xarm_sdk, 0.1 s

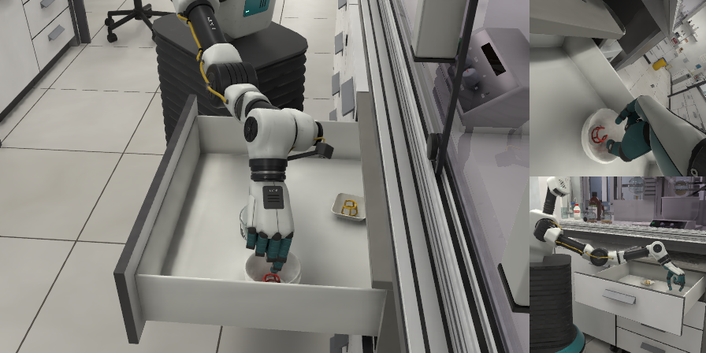R 736 -470 79, -7 -12 -99, 87 -50 0, 19, tips 15 23 125, 15 71 125, 6 43 74, -10 41 64, -22 40 58. Camera 1294 -947 776, -63 52 -58, 64 77 -1
arm.set_servo_cartesian([736.0, -470.3, 79.3, 179.9, 8.1, 60.3])
arm.set_gripper_position(166)
arm.move_thumb(14.9, 23.1, 124.6)
arm.move_index(14.9, 70.6, 125.2)
arm.move_middle(6.3, 43.2, 73.9)
arm.move_ring(-9.8, 41.3, 63.7)
arm.move_little(-21.9, 40.3, 58.2)

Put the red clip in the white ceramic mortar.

arm.set_servo_cartesian([736.1, -470.1, 85.9, 179.9, 8.1, 60.3])
arm.set_gripper_position(260)
arm.move_thumb(14.9, 11.1, 124.6)
arm.move_index(14.9, 82.6, 125.2)
arm.move_middle(6.2, 43.4, 74.3)
arm.move_ring(-9.8, 41.4, 64.5)
arm.move_little(-21.9, 39.3, 59.1)
